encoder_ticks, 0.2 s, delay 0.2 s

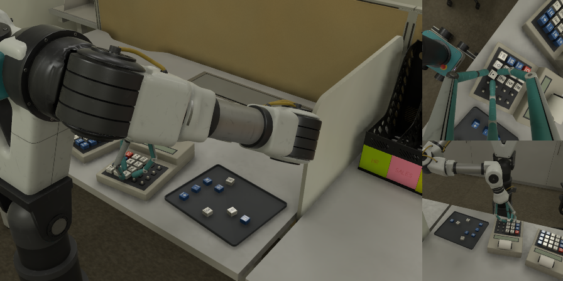R joints 64 24 -99 127 55 -73 98, 339 119 49, -3 30 -95, 99 13 1, 24, tips 0 -17 199, 16 10 199, -16 9 200. Torso joints 378. Camera -344 -670 821, 67 50 -55, 61 -79 1
2775,2324,920,3496,2670,1220,3165,24,0,-17,199,16,10,199,-16,9,200,378

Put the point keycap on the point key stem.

2827,2219,917,3457,2748,1087,3224,22,0,-15,200,15,9,200,-13,7,200,378
